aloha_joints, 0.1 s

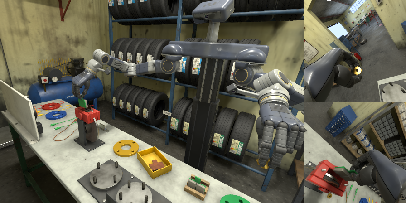R joints 81 78 -69 87 59 -74 2, 501 -522 1095, -3 -26 -97, 100 -9 0, 0, tips 15 40 124, 24 54 125, 6 54 125, -10 42 56, -22 42 51. L joints 61 76 -74 105 33 -65 50, 604 289 1153, 44 7 -90, -89 -12 -44, 19, tips 15 -30 124, 23 -64 125, 6 -63 125, -10 -43 56, -22 -42 51. Torso joints 644. Base. Camera 983 219 1379, -80 -49 -34, -53 84 5
[1.070, 1.330, -1.284, 1.829, 0.577, -1.135, 0.876, 0.19, 0.015, -0.030, 0.124, 0.023, -0.064, 0.125, 0.006, -0.063, 0.125, -0.010, -0.043, 0.056, -0.022, -0.042, 0.051, 1.408, 1.362, -1.210, 1.520, 1.036, -1.288, 0.027, 0.00, 0.015, 0.040, 0.124, 0.024, 0.054, 0.125, 0.006, 0.054, 0.125, -0.010, 0.042, 0.056, -0.022, 0.042, 0.051, 0.644, 0.000, 0.000, 0.000]

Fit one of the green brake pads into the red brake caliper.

[1.070, 1.330, -1.284, 1.830, 0.578, -1.136, 0.877, 0.04, 0.017, -0.044, 0.120, 0.022, -0.055, 0.123, 0.006, -0.058, 0.123, -0.010, -0.043, 0.056, -0.021, -0.042, 0.051, 1.421, 1.344, -1.209, 1.528, 1.047, -1.281, 0.010, 0.00, 0.017, 0.054, 0.119, 0.022, 0.047, 0.122, 0.005, 0.048, 0.122, -0.011, 0.042, 0.056, -0.021, 0.041, 0.052, 0.644, 0.000, 0.000, 0.000]
